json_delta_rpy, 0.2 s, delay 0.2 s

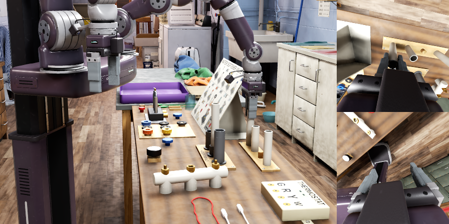R 234 -283 321, 0 0 -100, 0 -100 0, 94. L 509 315 126, 1 0 -100, 41 -91 0, 26. Base. Camera 759 -1335 527, -31 92 -23, 95 32 0

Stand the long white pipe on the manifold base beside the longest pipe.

{"left": {"position": {"x": -0.2, "y": -0.2, "z": 15.3}, "grip": 0.00}}
